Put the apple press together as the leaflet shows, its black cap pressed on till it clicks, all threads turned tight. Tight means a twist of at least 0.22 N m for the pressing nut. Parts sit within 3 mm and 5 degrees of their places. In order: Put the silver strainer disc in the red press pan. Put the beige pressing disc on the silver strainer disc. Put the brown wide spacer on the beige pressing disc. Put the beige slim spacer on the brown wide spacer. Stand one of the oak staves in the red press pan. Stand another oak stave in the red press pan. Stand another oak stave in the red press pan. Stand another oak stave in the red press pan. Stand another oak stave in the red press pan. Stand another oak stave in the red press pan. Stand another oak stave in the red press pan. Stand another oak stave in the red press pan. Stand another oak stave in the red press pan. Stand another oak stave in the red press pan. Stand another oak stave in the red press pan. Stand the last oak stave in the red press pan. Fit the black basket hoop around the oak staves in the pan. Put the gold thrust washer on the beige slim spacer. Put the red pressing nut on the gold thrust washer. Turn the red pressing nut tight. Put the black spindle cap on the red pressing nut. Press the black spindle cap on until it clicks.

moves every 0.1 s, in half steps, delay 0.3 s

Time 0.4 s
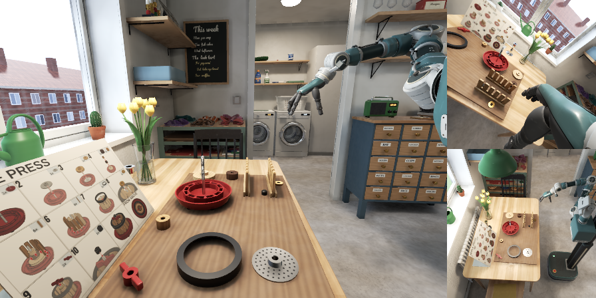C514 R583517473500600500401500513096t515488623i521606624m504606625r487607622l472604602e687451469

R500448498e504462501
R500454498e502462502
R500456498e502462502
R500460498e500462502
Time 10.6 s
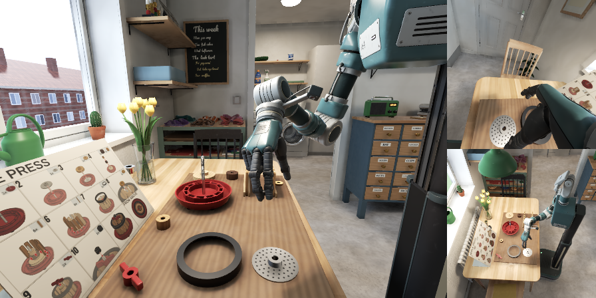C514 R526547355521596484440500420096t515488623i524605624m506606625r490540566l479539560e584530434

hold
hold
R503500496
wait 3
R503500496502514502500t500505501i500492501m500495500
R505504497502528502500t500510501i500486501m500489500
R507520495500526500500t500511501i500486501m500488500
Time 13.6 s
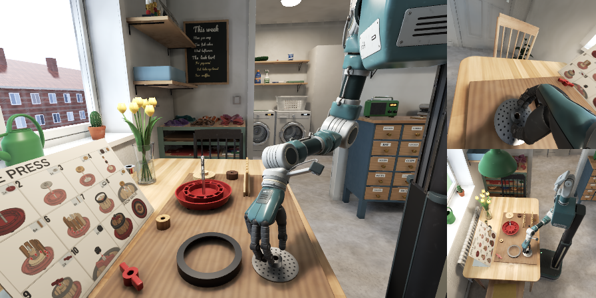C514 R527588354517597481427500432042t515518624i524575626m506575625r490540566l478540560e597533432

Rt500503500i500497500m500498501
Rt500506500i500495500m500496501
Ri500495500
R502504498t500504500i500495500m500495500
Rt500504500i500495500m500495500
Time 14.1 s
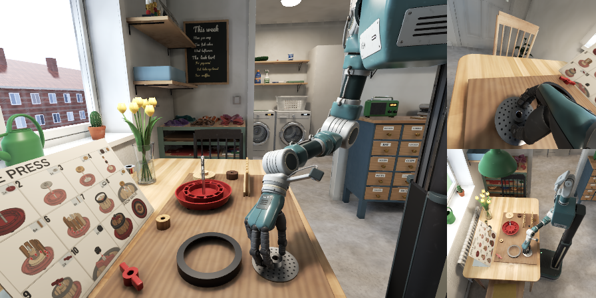C514 R527591354517597481427499432041t515519624i524575626m506575625r490540566l478540560e597533431

Rt500499500i500495500m500495500
Ri500494500m500495500
Ri500494500m500495500
Ri500494500m500495500
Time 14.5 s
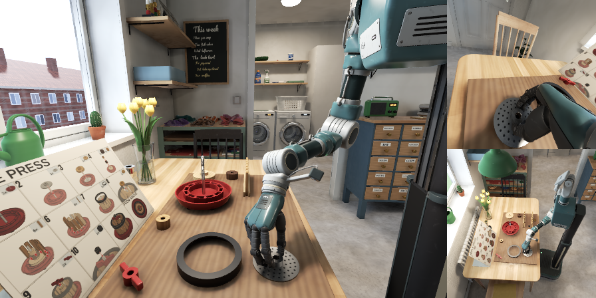C514 R526591354517597481427499432031t515523625i524567626m507570625r490540566l478540560e597533431

Ri500496500m500495500
Ri500500499m500496501
Rm500496501
Rm500496501
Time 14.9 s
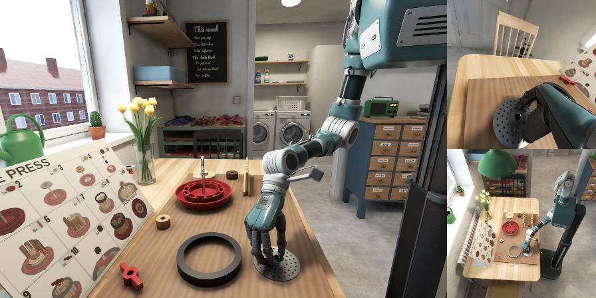C514 R526591354517597481427499432029t515520625i524562626m507566625r490540566l478540560e597533431

Rm499495500
Ri500501501m499494500
Rm500494500
Rt500507499m500499499
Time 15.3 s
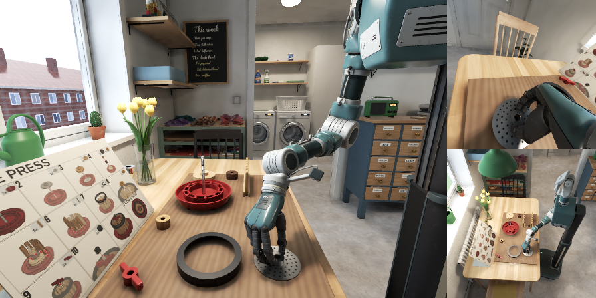C514 R526591354517597481427499432028t515519625i524562625m507561625r490540566l478540560e597533431

Rt500513498i499497499m500499499r500500498l501500498
Rt500518497i499495498m499497498r500500497
Rt500516497l501500497
R500498498m500494498r500500497
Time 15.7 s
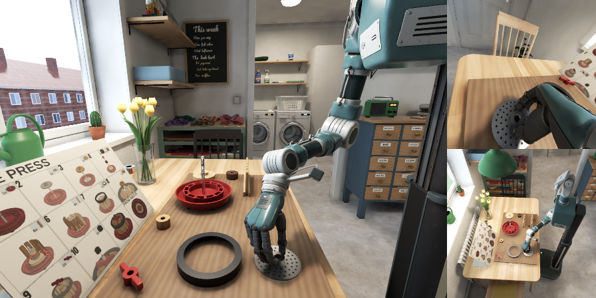C514 R526591354517597481427499432028t516518625i524563626m507558626r490540566l478540560e597533431

R497474504t500513497m500495498r500500497l501500498
R491446515t500511498l500500498
R475436542t500508499i500497499r500500497l500500498
R460444570t500504500i500499500m500497500l500500498
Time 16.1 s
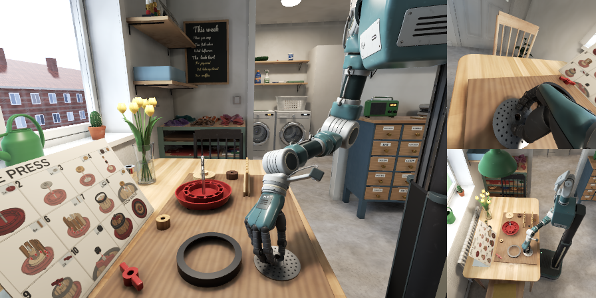C514 R527590354517597481427500432024t516522624i523562625m506560625r490540563l479540557e597533432

R450448583t500503500i500498500m500498500r500501497l500501498
R449450585t499500501i501499501m500499502r500500506l500499505
R449450585t499501501m500498501
R455454576t499501501i500498501m500498501
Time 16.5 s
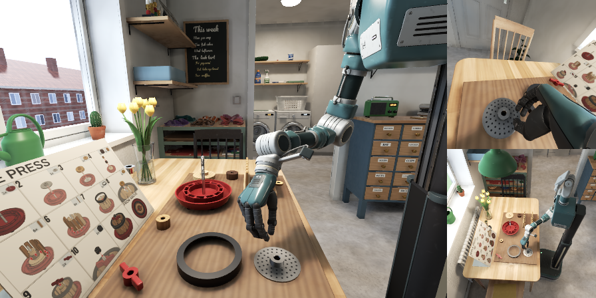C514 R521579363517597481426500432010t516531623i523558624m506554623r490540560l479540554e595531438

R475474542t500503501i500497501m500497501
R494492511t500504500i500496500
Rt500505500i500495500m500499500
R503500494t500501500i500501500m500507500
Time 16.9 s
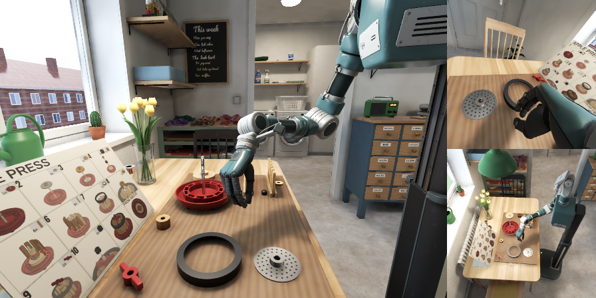C514 R509568382517597481426500432006t515533624i524557625m506552625r490540566l479539559e587526451

R514510478t500494500i500510500m500513500
R528522454t500487500i500517501m500518500
R541532434t500483500i500517500m500518500
R547538423i500514500m500513500
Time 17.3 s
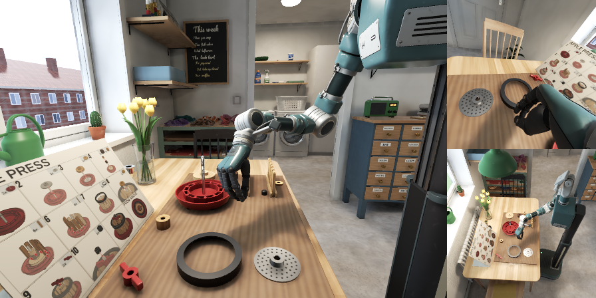C514 R510568382517597481426500432002t515537624i524554626m506554625r490540566l479539559e588526450

R550540417t500492500
R550540419500500500500
R544536430
R536528443
